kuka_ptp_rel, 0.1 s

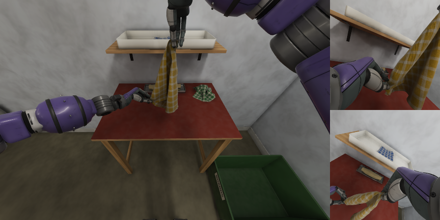R joints 114 16 -69 77 65 -102 60, 547 -30 468, -5 0 -100, 99 -11 -5, 0, tips 12 39 125, 17 51 125, 3 50 126, -13 47 122. L joints 77 53 -91 95 33 0 100, 543 77 207, 10 -84 -53, -98 1 -20, 0, tips 14 -40 125, 22 -52 126, 3 -49 126, -12 -47 122. Torso joints 525. Base. Head 0 46. Camera 102 0 582, 70 0 -72, 0 -100 0

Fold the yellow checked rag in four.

R: PTP_REL {A1 0.44, A2 1.12, A3 -0.99, A4 2.69, A5 0.68, A6 0.30, A7 1.87}
R: GRIP(0.1)
L: PTP_REL {A1 1.82, A2 1.11, A3 -1.42, A4 1.57, A5 0.04, A6 -1.25, A7 -0.17}
SET_torso({t1 -1.0})
